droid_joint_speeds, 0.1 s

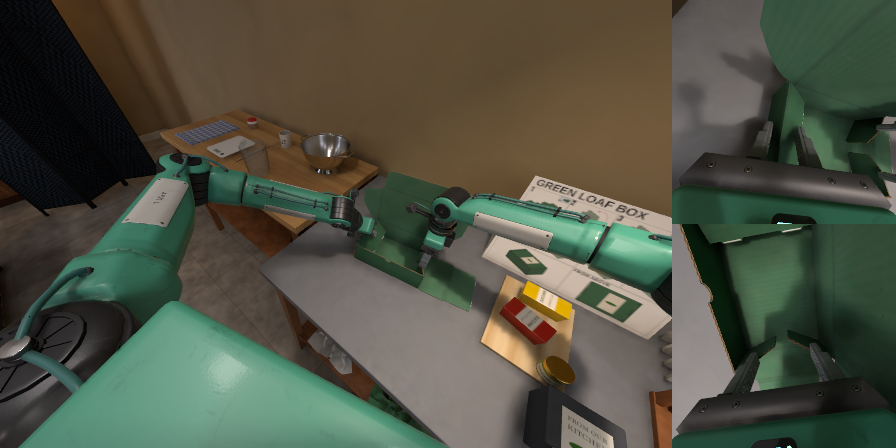R joints 87 19 -104 82 89 -73 -20, 636 -50 80, 2 1 -100, 99 -12 2, 75. L joints 82 43 -107 102 49 -41 78, 662 149 65, 53 -30 -79, -13 -95 28, 33. Torso joints 714. Base. Head 24 45. Camera 127 35 647, 64 29 -71, 41 -91 0

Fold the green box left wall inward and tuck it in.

[0.00, 0.00, 0.00, 0.00, 0.00, 0.00, 0.00, 0.32, 0.03, -0.14, -0.10, -0.04, -0.12, -0.31, -0.07, 0.77, 0.000, 0.000, 0.000, 0.00, 0.00, 0.00]
